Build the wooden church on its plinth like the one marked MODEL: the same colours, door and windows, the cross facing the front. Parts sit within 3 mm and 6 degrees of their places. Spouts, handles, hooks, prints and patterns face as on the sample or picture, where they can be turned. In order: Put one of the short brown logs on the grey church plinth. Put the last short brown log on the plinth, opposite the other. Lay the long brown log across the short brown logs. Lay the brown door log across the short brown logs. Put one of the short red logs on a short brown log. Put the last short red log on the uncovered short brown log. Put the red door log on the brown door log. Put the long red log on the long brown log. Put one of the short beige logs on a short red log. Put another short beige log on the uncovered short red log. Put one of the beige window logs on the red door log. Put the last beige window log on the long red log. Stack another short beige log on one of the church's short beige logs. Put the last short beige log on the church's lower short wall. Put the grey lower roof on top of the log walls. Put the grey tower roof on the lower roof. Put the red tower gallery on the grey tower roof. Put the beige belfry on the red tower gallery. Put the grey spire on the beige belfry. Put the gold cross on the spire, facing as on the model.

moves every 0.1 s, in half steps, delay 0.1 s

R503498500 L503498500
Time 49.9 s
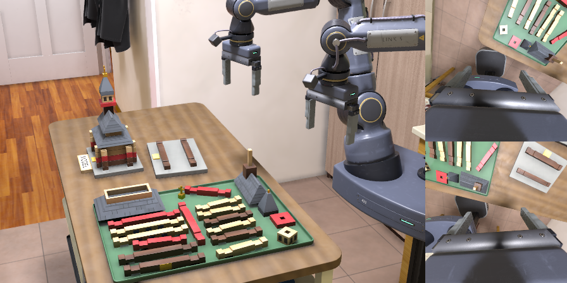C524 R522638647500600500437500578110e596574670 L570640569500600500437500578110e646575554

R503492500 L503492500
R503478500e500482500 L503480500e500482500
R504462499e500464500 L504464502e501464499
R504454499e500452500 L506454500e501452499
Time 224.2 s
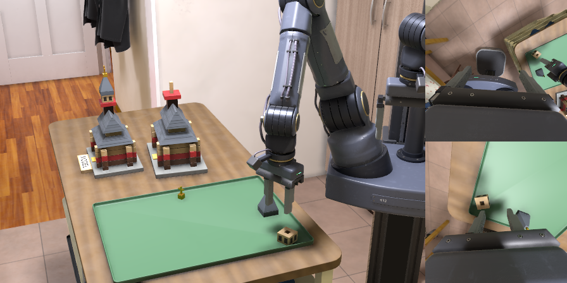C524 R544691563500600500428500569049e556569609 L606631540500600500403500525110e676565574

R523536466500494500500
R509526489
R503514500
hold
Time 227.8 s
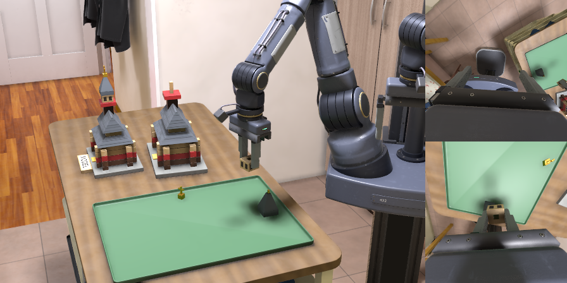C524 R522668598500600499442501581035e570565644 L606631540500600500403500525110e676565574

R445454591501514501500
R445456591501514501500
R442456594501512501500
R442456594501512501500
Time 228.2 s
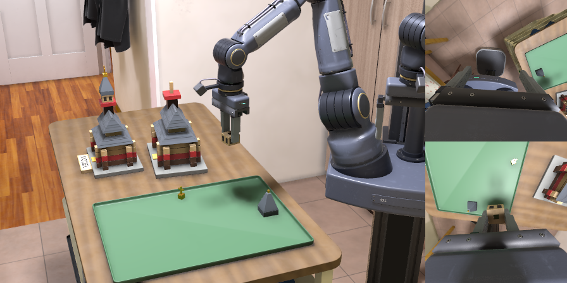C524 R512660615500600499449501586035e573565648 L606630540500600500403500525110e676565574

R444456593503514500500
R447458593501514499500
R444460593500512500500
R442460594501512501500
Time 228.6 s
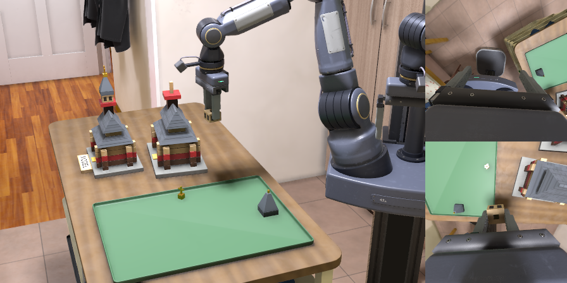C524 R498650636501600499458501591035e570565642 L606630540500600500403500525110e676565574

R444460593501514501500
R444460595501514501500
R444462593501512501500
R441462595501512501500
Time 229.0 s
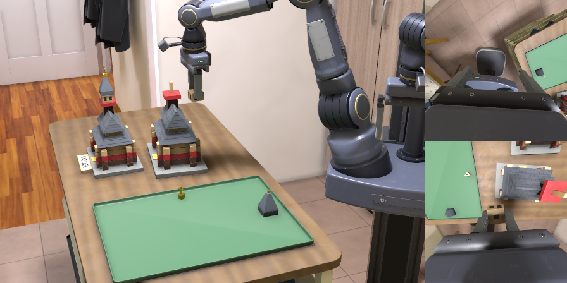C524 R486642655500600500467500594035e554569625 L606630540500600500403500525110e676565574

R441466598500514500500
R442468597499514501500
R450474587500512503500
R459484573500510503500
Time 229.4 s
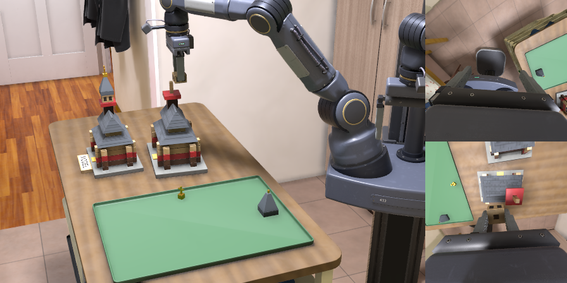C524 R474636675501600500475500597035e532584627 L606631540500600500403500525110e677565574

R478500544
R492514521
R500512503
R503506500
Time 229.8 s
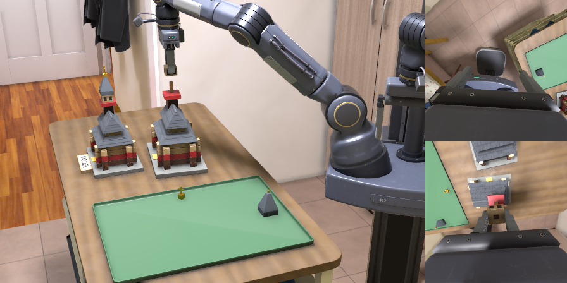C524 R469637683500600500479500598035e528589631 L606630540500600500403500525110e677565574

hold
hold
hold
R503504500
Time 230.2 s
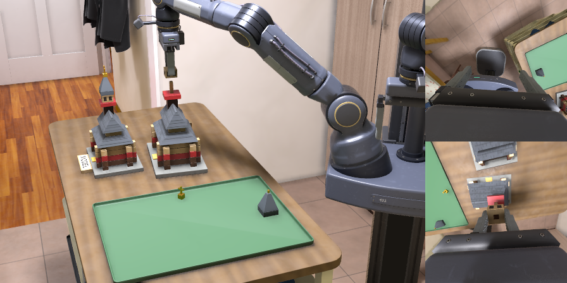C524 R469637683500600500479500598035e528589631 L606630540500600500403500525110e677565574

R504510499
R506514500
R504510502500502500500
R503506503
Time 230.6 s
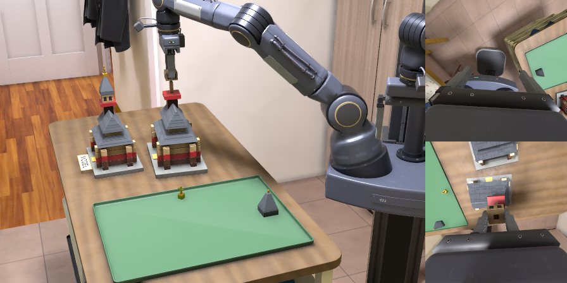C524 R470640683500600500479500598035e528589630 L606630540500600500403500525110e677565574

hold
R503500500
hold
hold
hold
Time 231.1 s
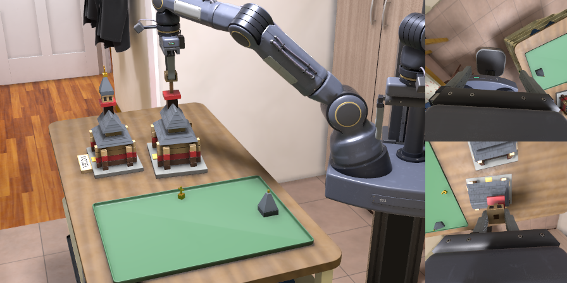C524 R470640683500600500480500598035e528589630 L606630540500600500403500525110e677565574

R503500500
R503504500
R503510500
R503512500
R503508500
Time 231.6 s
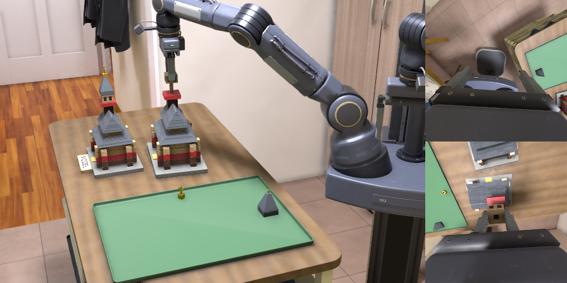C524 R470642683500600500480500598035e528589630 L606630540500600500403500525110e677565574

hold
R504500502
hold
R503500500
R503510500
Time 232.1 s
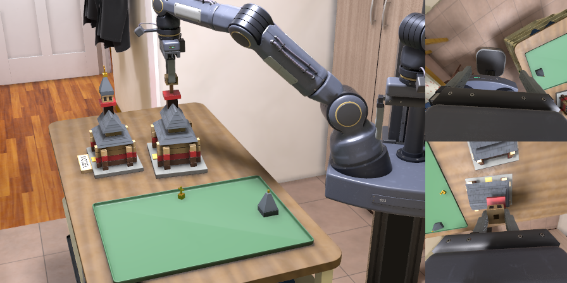C524 R470643682500600500480500598035e528589630 L606630540500600500403500525110e677565574

R503522500
R501532501
R501532501
R503524500
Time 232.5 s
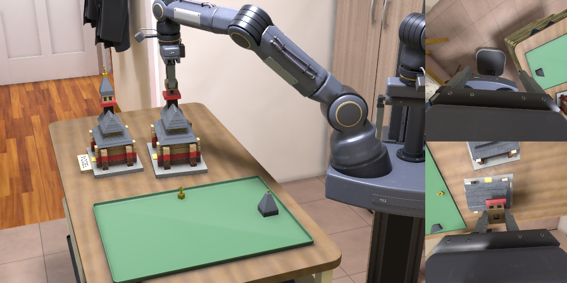C524 R470649682500600500480500598035e527590629 L606630540500600500403500525110e677565574

R504514502
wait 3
R503500500500500500513
hold
hold
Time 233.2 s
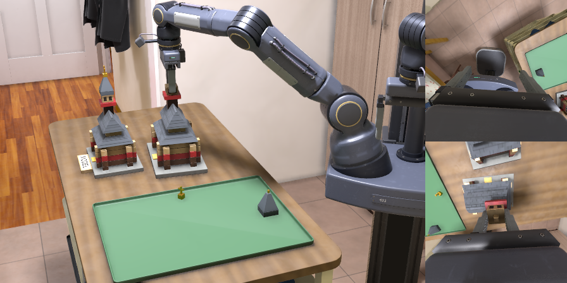C524 R470651682500600500480500598035e527590628 L606630540500600500403500525110e677565574

hold
hold
hold
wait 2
R501484501
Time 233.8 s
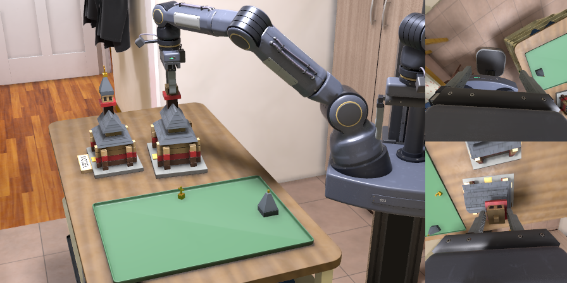C524 R470651682500600500480500598048e527590628 L606630540500600500403500525110e677565574

R503468500e500500500
R512450492
R524442475500498500507
R542452451
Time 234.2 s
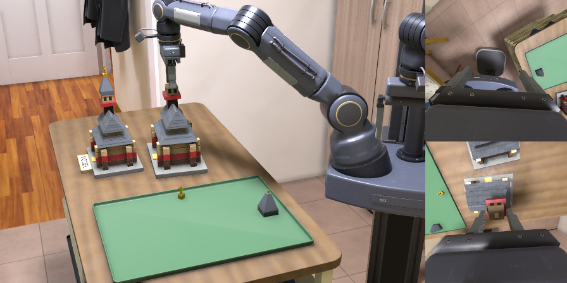C524 R471644681500600500479500598048e529587627 L606630540500600500403500525110e677565574

R557472429500498500500
R566496418500498500500
R568514415
R568526418499496499500e621434549
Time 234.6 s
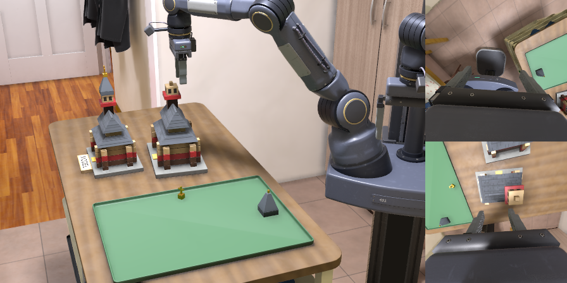C524 R480640669499600500478499598055e543575621 L606631540500600500403500525110e677565574

R566532418e619450597
R566536418499496499500
R564536419500496500500
R564538419500496500500
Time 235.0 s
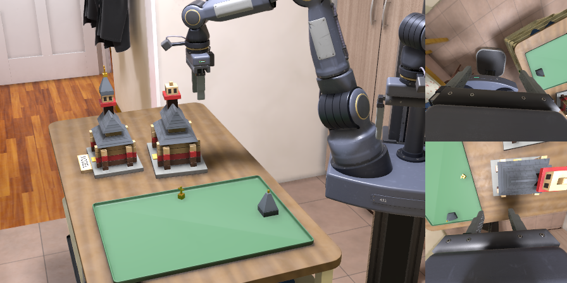C524 R495647650500600500476500597055e571565643 L606630540500600500403500525110e676565574

R563540420
R564544419500498500500
R562542423500498500500
R564546422499496499500
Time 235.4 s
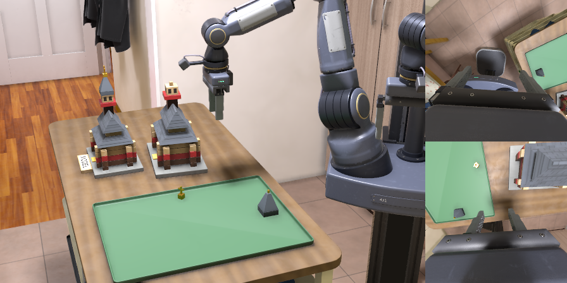C524 R507656633499600500474499596055e577565650 L606630540500600500403500525110e676565574

R562548423
R561548425500498500500
R562550423500498500500
R561550425
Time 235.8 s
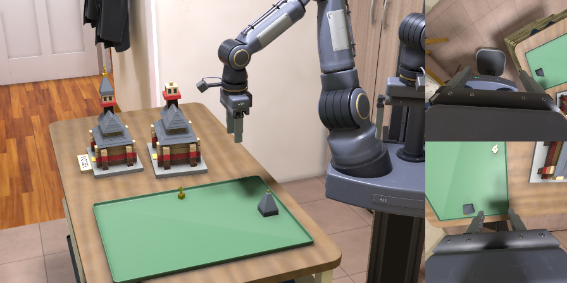C524 R518665619500600500472500596055e577565650 L606630540500600500403500525110e676565574

R561552425497498500500
R558554427497496500500
R558554430
R551552440500498500500
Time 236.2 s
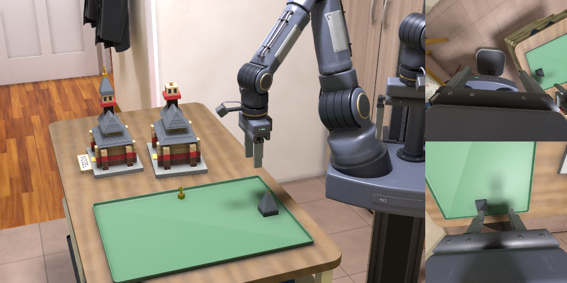C524 R531678601500600500470500595055e569565641 L606630540500600500403500525110e676565574

R540546452500498500500
R524538473
R510526491
R504514502
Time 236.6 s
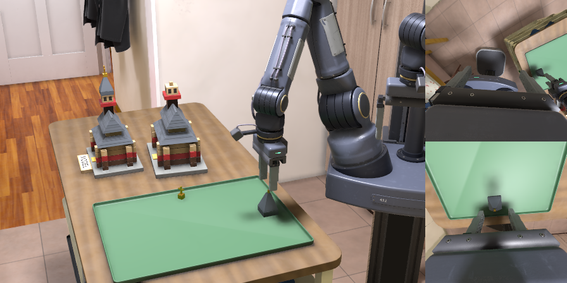C524 R538687592500600501469499595055e562566631 L606631540500600500403500525110e676565574

hold
hold
hold
R500520500
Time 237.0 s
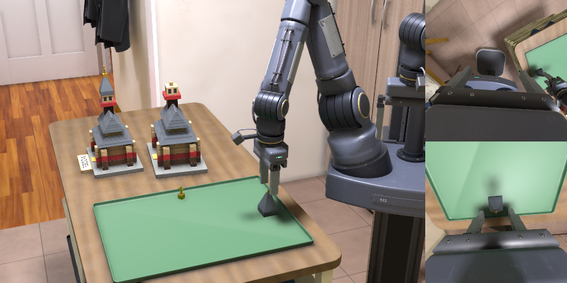C524 R538688593500600500469500595055e562566631 L606630540500600500403500525110e676565574

R500540500
R500552500
R500552500
R501554501
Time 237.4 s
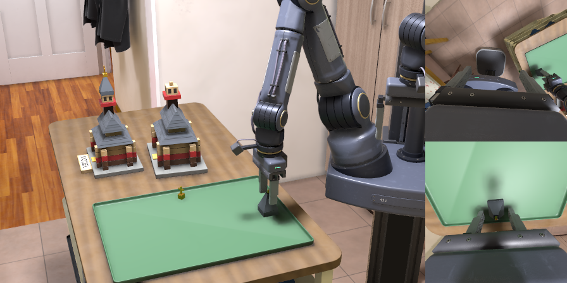C524 R537698592500600500469500595055e555568620 L606631540500600500403500525110e676565574

R503550503
R503536503
R503518503
hold
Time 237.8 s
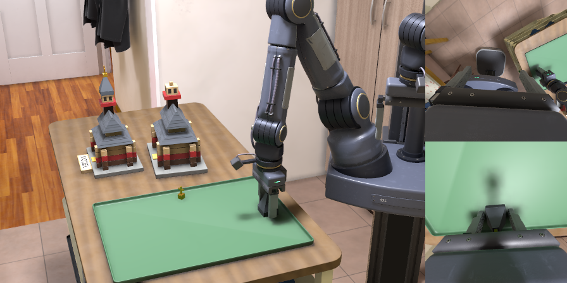C524 R537706592500600500469500595055e550572612 L606631540500600500403500525110e676565574

R503500500
hold
R501498501500500500475
R501498501
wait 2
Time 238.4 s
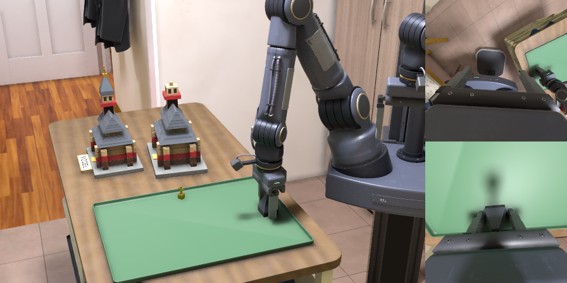C524 R537706592500600500469500595052e549572611 L606631540500600500403500525110e676565574

hold
hold
hold
hold
R503484500
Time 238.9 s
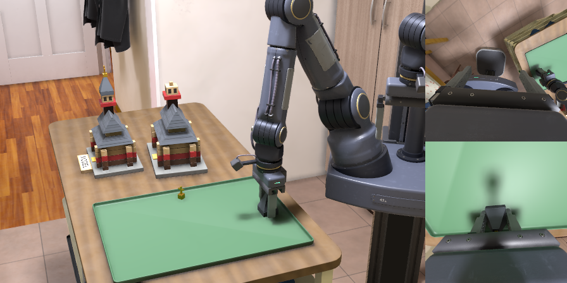C524 R537706592500600500469500595042e549572611 L606630540500600500403500525110e676565574

R501466501
R497438511
R488416522
R474408537500502500500
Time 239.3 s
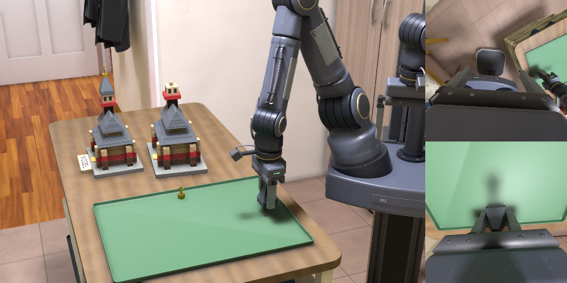C524 R536695594500600500469500595042e557567624 L606630540500600500403500525110e676565574

R464410552
R455420563500502500500
R449426569500502500500
R446432574
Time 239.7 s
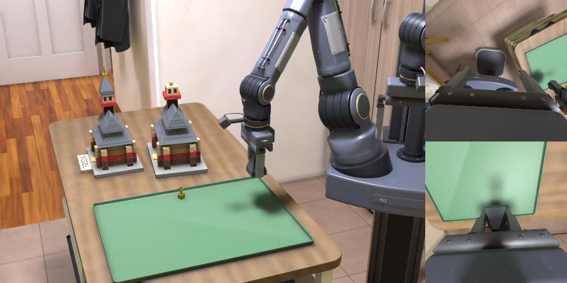C524 R527678606500600499470501596042e570564642 L606631540500600500403500525110e676565574

R446436577500502500500
R445440578501504501500
R442442578
R440446580503502500500
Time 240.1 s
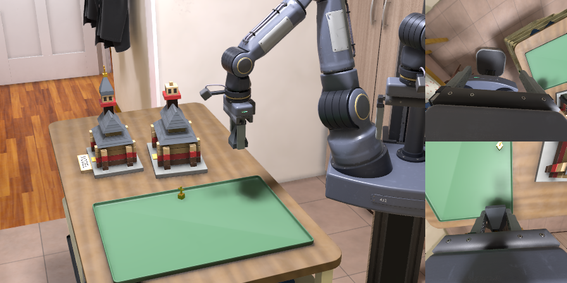C524 R517667620500600499472501596042e576564647 L606630540500600500403500525110e676565574

R439446584501504499500
R442450581
R440450583
R440454583501502501500
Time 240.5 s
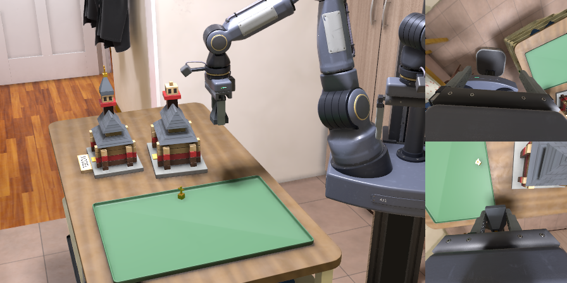C524 R502655639501600500474501596042e573564643 L606630540500600500403500525110e676565574

R439454584501504501500
R440456585
R439456587501502501500
R439458584501504501500
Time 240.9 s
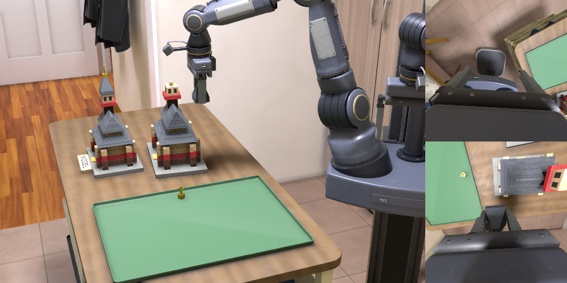C524 R490646656501600500476500597042e560566630 L606630540500600500403500525110e676565574

R437460585
R436464587499502501500
R437466588499502501500
R445476578
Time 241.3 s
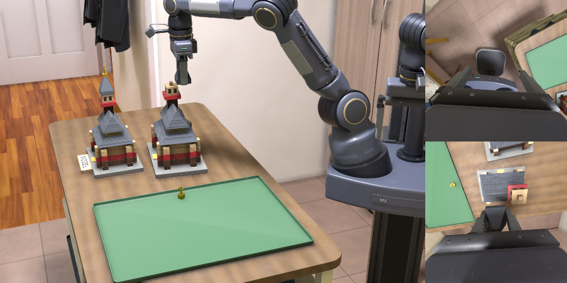C524 R476638674501600500478500598042e536580625 L606631540500600500403500525110e676565574

R456486565501502501500
R476500539
R492512515
R501512501
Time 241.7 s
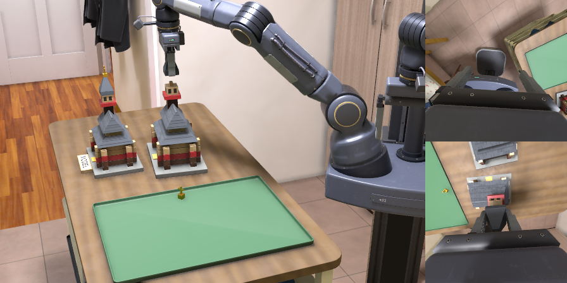C524 R470638683501600500479500598042e528588631 L606630540500600500403500525110e677565574

R503506500
hold
hold
hold
R504504502
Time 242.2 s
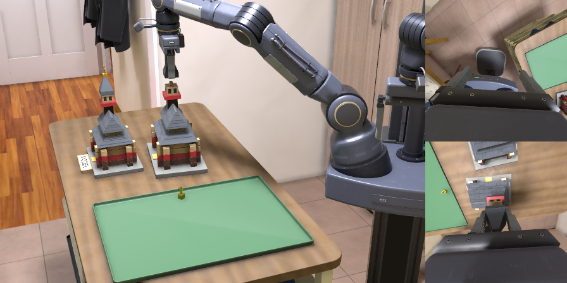C524 R470639683500600500479500598042e528588631 L606630540500600500403500525110e677565574

R504512502
R503514500
R503512500
hold
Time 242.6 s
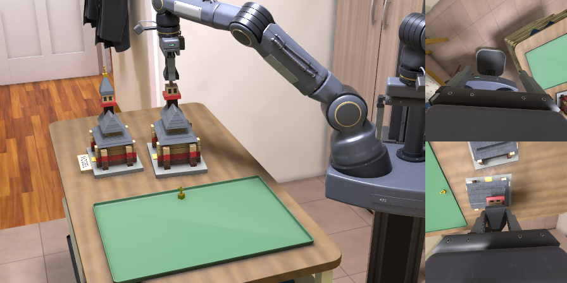C524 R470642683500600500479500598042e528588631 L606630540500600500403500525110e677565574

R504502502
hold
hold
hold
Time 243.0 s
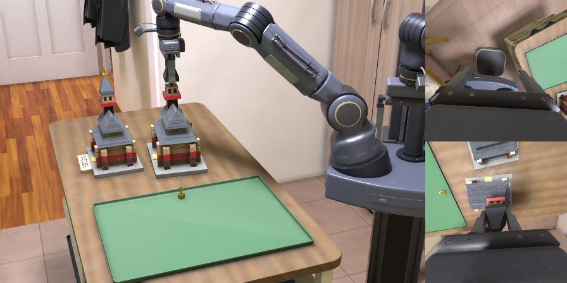C524 R470643683500600500479500598042e528588630 L606630540500600500403500525110e677565574

R501500501
R503502500
R503508500
R504514502
R503516503
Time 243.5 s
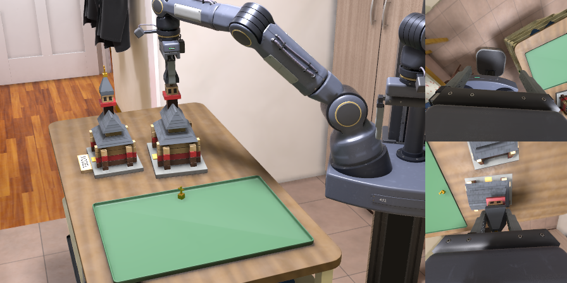C524 R470644683500600500479500598042e528588630 L606630540500600500403500525110e677565574

R503514500
R503508500
hold
hold
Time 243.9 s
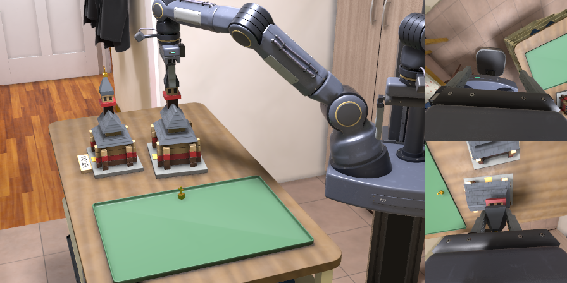C524 R470647683500600500479500598042e528589630 L606630540500600500403500525110e677565574

hold
R503498500499500501513
hold
hold
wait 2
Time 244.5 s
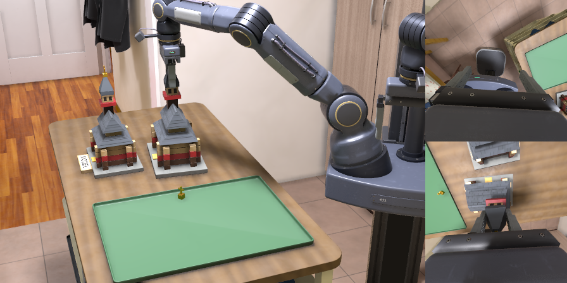C524 R470647683500600500479500598051e528589630 L606630540500600500403500525110e677565574

hold
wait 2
R503484503
R503466503
R504434502
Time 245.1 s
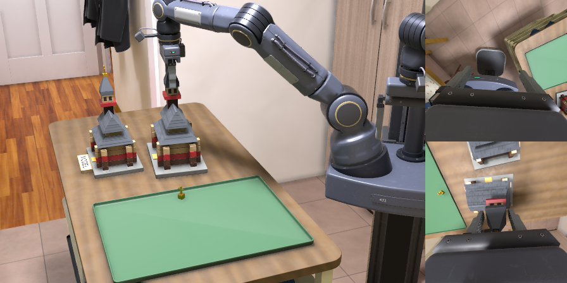C524 R470646683500600500479500598055e528588630 L606630540500600500403500525110e677565574

R504412499500502500500
R505408487500504500500
R505420473500510500472e504496502
R511452444500518500500
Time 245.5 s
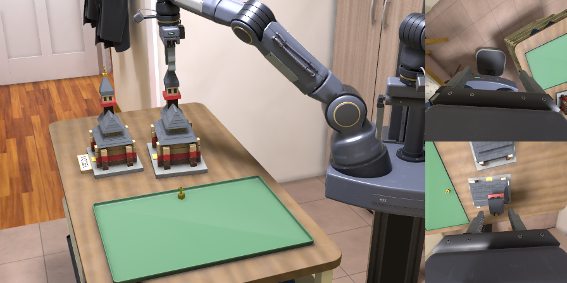C524 R470628681500600500481500598055e530587633 L606630540500600500403500525110e677565574

R513490417500526500500
R517522403500530500500
R517542400500532500500
R516556409499530499500
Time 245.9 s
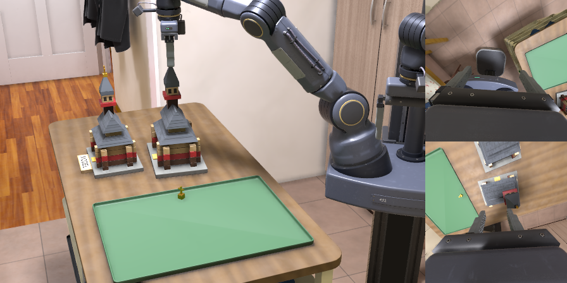C524 R472628664500600500500500600033e539578621 L606631540500600500403500525110e677565574

R514566409499530499500
R513568414500528500500e532484467
R515572413500528500500e527488467
R516576417500526500500e517494465
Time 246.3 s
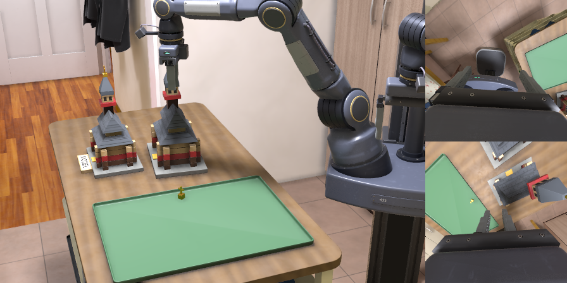C524 R474640648500600500518500598027e545574616 L606630540500600500403500525110e676565574

R513578423499526501500
R513584425499526501500
R511584430500524500500
R513586434500520500500
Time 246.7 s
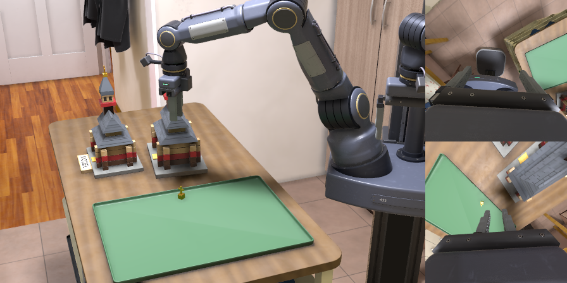C524 R477659630500600500539500592027e547575606 L606630540500600500403500525110e676565574

R511588438500520500500
R511596444499518501500
R509598451499516501500e472542449
R507590466500512500500
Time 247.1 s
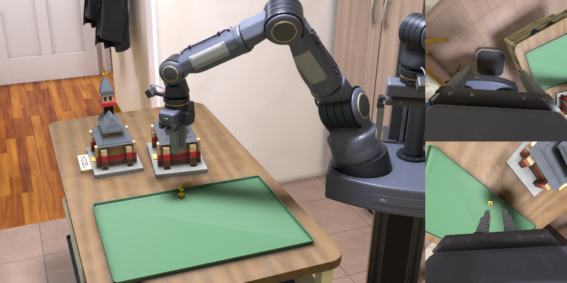C524 R478676618500600500549500587027e544579599 L606630540500600500403500525110e677565574

R505582479500508500500
R503562492
R504538499
hold
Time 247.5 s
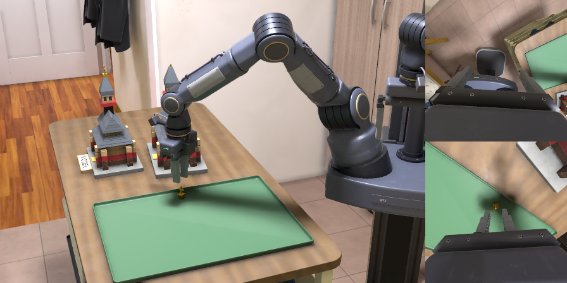C524 R478694613500600500555500584027e538588592 L606630540500600500403500525110e677565574

R503502500
R501498501
hold
hold
R501504501
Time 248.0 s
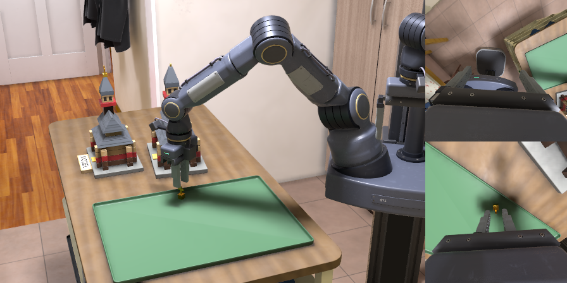C524 R479695613500600500555500584027e537588592 L606630540500600500403500525110e677565574

R501512499
R501524499
R501532499
R501536501
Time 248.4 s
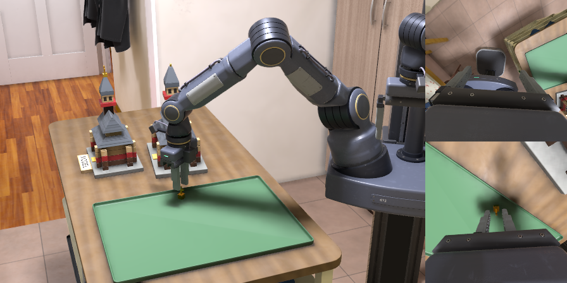C524 R479699612500600500555500584027e535591591 L606630540500600500403500525110e677565574

R503536503
R503526503
R503516503
hold
